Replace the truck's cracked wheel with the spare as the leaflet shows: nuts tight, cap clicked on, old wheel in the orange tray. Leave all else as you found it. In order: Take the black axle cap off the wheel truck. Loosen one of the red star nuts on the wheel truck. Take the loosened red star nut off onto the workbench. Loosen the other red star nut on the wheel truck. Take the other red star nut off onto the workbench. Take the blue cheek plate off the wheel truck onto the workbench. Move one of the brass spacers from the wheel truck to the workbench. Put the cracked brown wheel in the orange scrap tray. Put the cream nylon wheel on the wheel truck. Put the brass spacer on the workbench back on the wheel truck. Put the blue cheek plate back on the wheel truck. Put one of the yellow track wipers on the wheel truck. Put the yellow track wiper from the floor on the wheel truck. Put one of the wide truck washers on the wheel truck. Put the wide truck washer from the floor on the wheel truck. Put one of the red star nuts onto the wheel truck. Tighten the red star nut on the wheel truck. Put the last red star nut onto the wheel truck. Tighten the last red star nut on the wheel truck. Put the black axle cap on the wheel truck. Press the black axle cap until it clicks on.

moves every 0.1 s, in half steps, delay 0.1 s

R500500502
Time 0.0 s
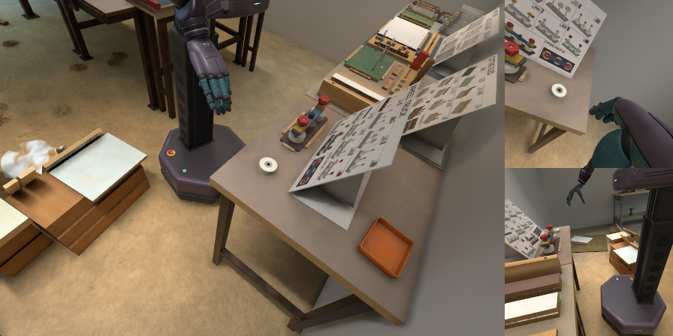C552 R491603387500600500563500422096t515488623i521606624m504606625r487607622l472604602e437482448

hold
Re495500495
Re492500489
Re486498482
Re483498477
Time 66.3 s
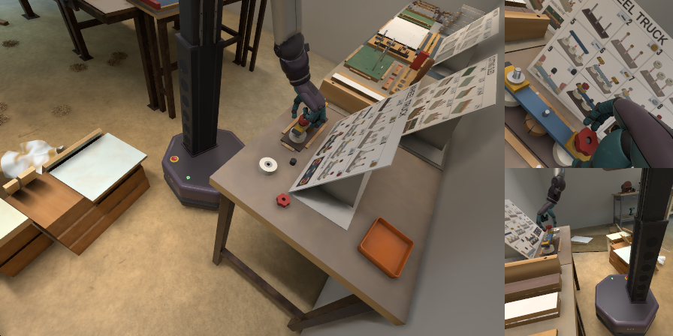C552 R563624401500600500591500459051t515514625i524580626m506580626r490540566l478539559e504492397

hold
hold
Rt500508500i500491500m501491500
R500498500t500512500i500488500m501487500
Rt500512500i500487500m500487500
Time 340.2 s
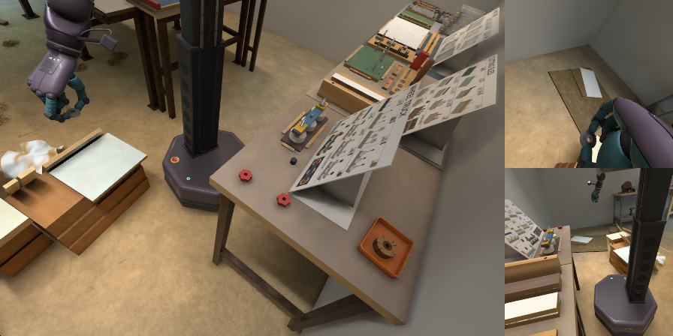C552 R410614363500600500463500407011t517529606i518564608m506545565r490543557l478541553e449483411

R545498509500492500500
R577498511500486500500
R599496512498482500500
R615498517500480500500
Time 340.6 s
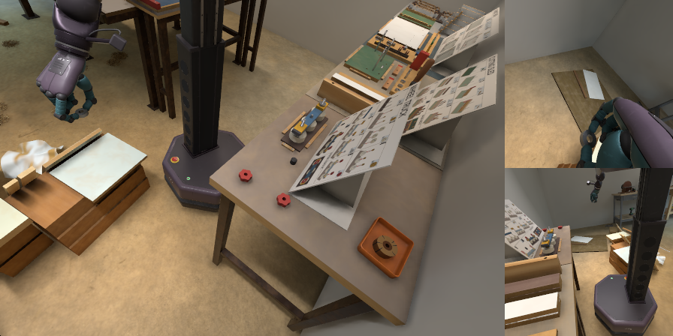C552 R416614364500600500467500406011t517529606i518564608m506545565r490543557l478541553e452482409

R625498518500478500500
R628498521500478500500
R630498521500478500500
R630498521500478500500
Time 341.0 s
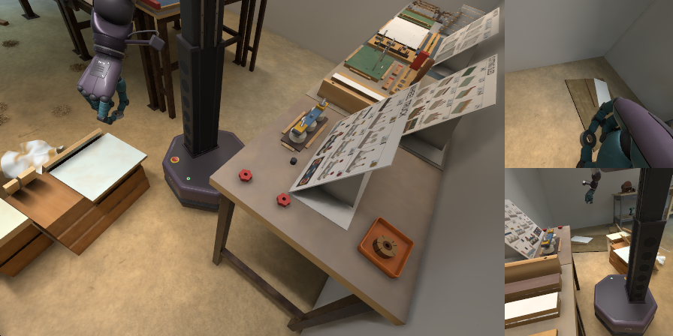C552 R437614366500600500479500402011t517529606i518564608m506545565r490543557l478541553e464479405

R631498519500476500500
R631498519500476500500
R630498521500476500500
R630498521500478498500
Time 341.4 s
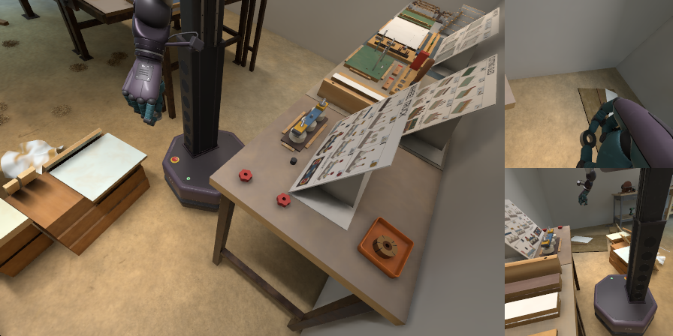C552 R459614369500600500492500400011t517529606i518564608m506545565r490543557l478541553e478477402

R630500521500478498500
R630500521500476498500
R628500523500476500500
R627500527500476500500
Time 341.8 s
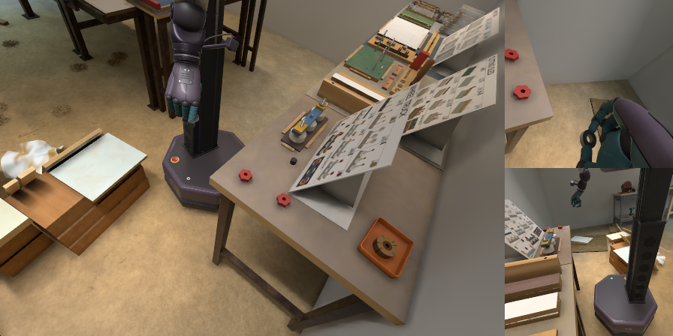C552 R481614372500600500506500400011t517529606i518564608m506545565r490543557l478541553e492476401

R627500531500476500500
R622500534500476500500
R616502535500474500500
R614502539500474500500
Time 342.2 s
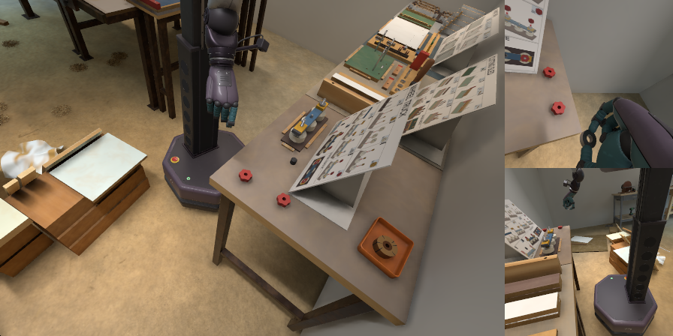C552 R503614376500600500520500402011t517529606i518564608m506545565r490543557l478541553e507476403

R611504540500474500500
R611504544500474498500
R610506546500474498500
R608506548500474500500
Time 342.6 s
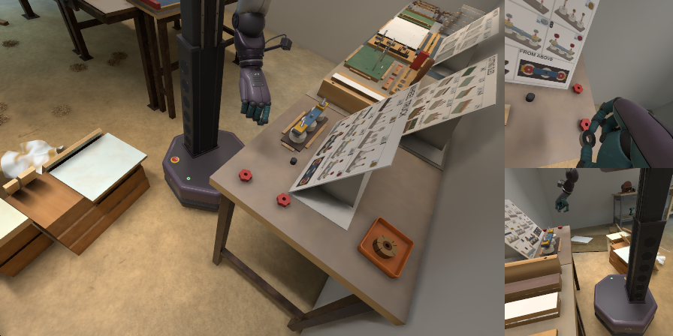C552 R523615382500600500535500406011t517529606i518564608m506545565r490543557l478541553e520476407

R608506550500474500500
R608506550500474500500
R606504548500474498500
R603504545500474500500
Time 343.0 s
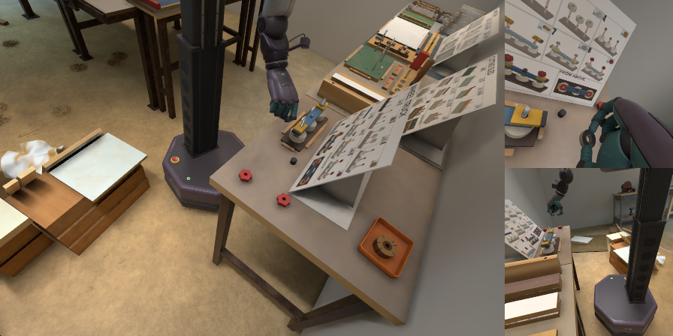C552 R542616390500600500549500413011t517529606i518564608m506545565r490543557l478541553e532477412

R593506542500476500500
R576514535500482500500
R553522528500488498500
R534530519
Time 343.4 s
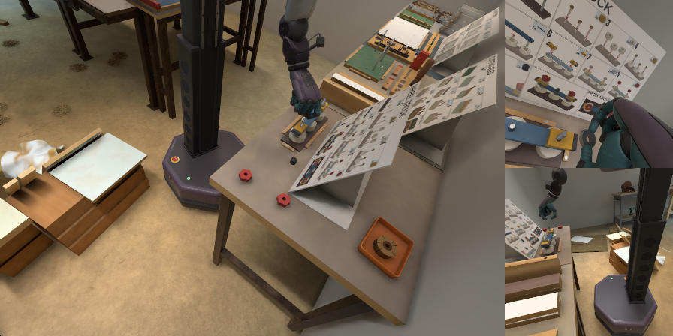C552 R558618397500600500561500421011t517529606i518564608m506545565r490543557l478541553e541478418

R518532513
R509524507
Rt501502500
hold
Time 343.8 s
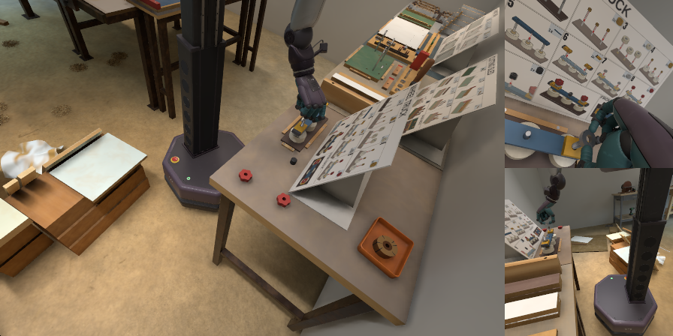C552 R563623400500600500563500422011t517529606i518564608m506545565r490543557l478541553e546483418

hold
R498498500
hold
hold
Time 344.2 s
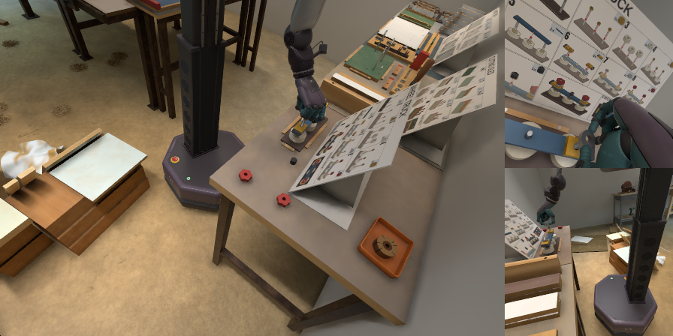C552 R563623400500600500563500422011t518528607i518563608m506545565r490543557l478541553e546484418

hold
hold
R496498501
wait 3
R494504501
R490510499
R490512499
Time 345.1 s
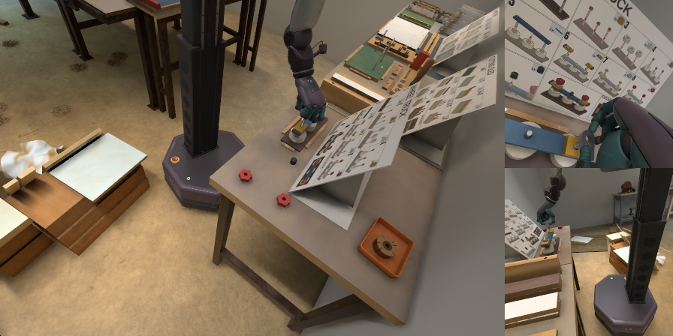C552 R563623400500600500563500422011t518528607i518563608m506545565r490543557l478541553e546484418

R494512497
R498510500e514512504
R498510500e514512504
R498510502e510512501
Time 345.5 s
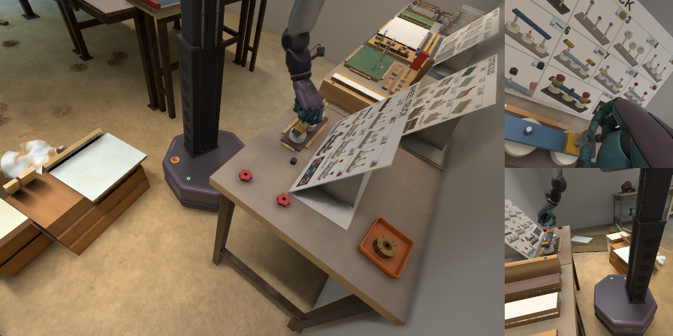C552 R562626400500600500563500422011t518528607i518563608m506545565r490543557l478541553e546486417

R496510499e506512499
Rt499502498e502508498
hold
R498500502
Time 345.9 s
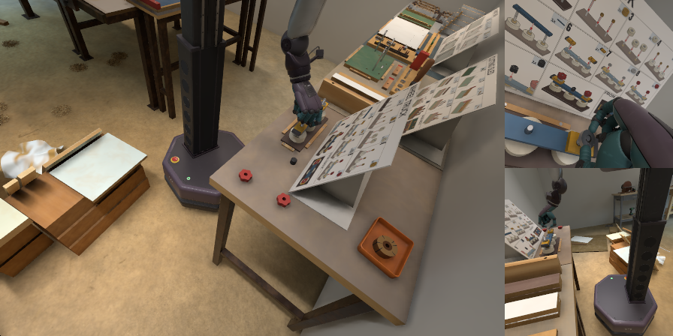C552 R562627400500600500563500422011t518528607i518563608m506545565r490543557l478541553e548488417

hold
hold
R498512502
R498524502
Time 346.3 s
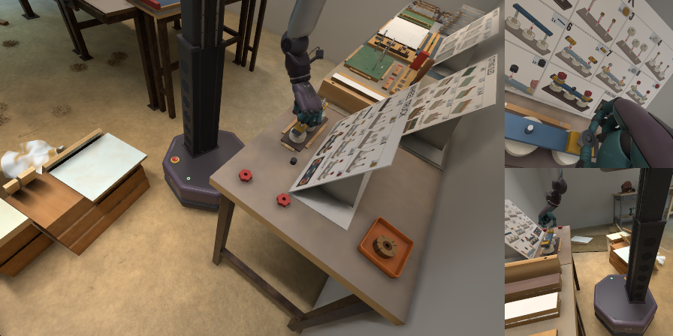C552 R562627400500600500563500422011t518529607i518563608m506545565r490543557l478541553e548488417

R496528501
R496522499
R496514499
hold
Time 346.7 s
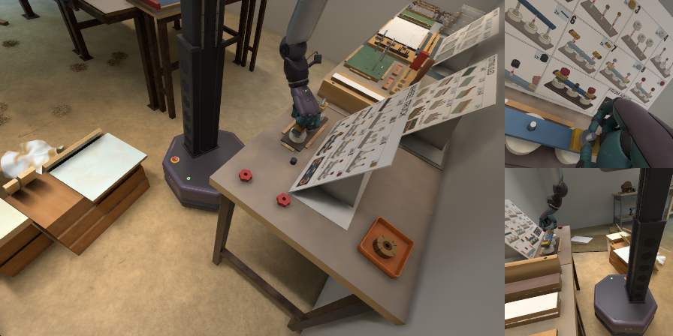C552 R562632400500600500563500422011t518529607i518563608m506545565r490543557l478541553e549493416

hold
hold
Ri500496498
R498498502t500501500i500499500
Rt500499500i500501500
